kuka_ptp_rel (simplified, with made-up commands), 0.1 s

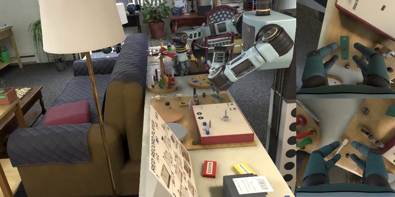R joints 50 65 -56 115 -105 95 99, 427 -280 180, -1 0 -100, -58 81 1, 25, tips 18 -20 131, 19 21 131, -19 20 131, -19 -20 131. L joints 51 -10 -92 98 -127 100 130, 224 -139 112, 0 0 -100, 91 42 0, 37, tips 19 27 131, 19 -26 131, -19 -27 131, -19 27 131. Torso joints 755. Base. Camera 547 1352 772, 6 -91 -42, -100 -2 -10

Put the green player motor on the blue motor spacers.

R: PTP_REL {A1 0.12, A2 -0.40, A3 -0.09, A4 -0.49, A5 -0.11, A6 0.14, A7 -0.15}
R: GRIP(25.1)
L: PTP_REL {A1 0.04, A2 0.15, A3 0.12, A4 -0.12, A5 0.10, A6 -0.13, A7 -0.27}
L: GRIP(37.0)
